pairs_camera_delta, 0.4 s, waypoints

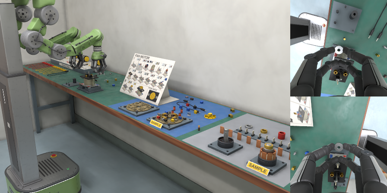R -322 -170 2138, 2 95 30, -70 22 -68, 17, tips 19 -16 147, 18 17 146, -18 6 143, -18 -6 143. L -509 -221 2297, 1 95 31, 62 -25 74, 16, tips 18 16 146, 18 -16 145, -18 -7 143, -18 5 142. Base. Camera 641, -2 -95 -30

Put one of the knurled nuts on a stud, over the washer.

R: position x=+85 y=+28 z=-34 rotation rx=+0.0 ry=+11.3 rz=+3.9 grip=-14 thumb thumb_x=+0 thumb_y=+12 thumb_z=-4 index index_x=+0 index_y=-18 index_z=-7 middle middle_x=+0 middle_y=-6 middle_z=-3 ring ring_x=+0 ring_y=+6 ring_z=-3 | L: position x=+64 y=+4 z=-54 rotation rx=+0.0 ry=+4.7 rz=+1.6 grip=-14 thumb thumb_x=+0 thumb_y=-10 thumb_z=-4 index index_x=+0 index_y=+16 index_z=-7 middle middle_x=+0 middle_y=+4 middle_z=-2 ring ring_x=+0 ring_y=-5 ring_z=-2 | base forward=+0 left=+0 turn_left=+0.0
